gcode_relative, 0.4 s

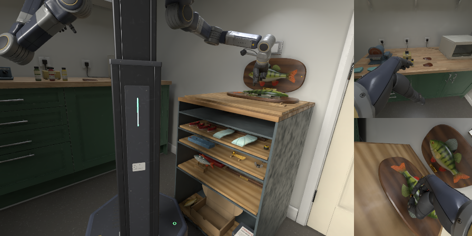R 87 -687 953, 1 1 -100, 79 -61 0, 2, tips 18 34 107, 19 57 108, 7 45 63, -10 43 56, -22 42 51. L 399 318 1209, 51 -39 -76, -77 -61 -21, 96, tips 15 12 123, 21 -106 124, 4 -106 125, -13 -107 122, -28 -104 102. Base. Camera -754 39 1010, 92 -29 -26, -29 -96 4

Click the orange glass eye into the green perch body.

T1 G91 G1 X-57.6 Y-82.9 Z-2.2 A-0.1 B0.0 C-16.5 S0.0
T2 G91 G1 X0.2 Y-0.3 Z0.0
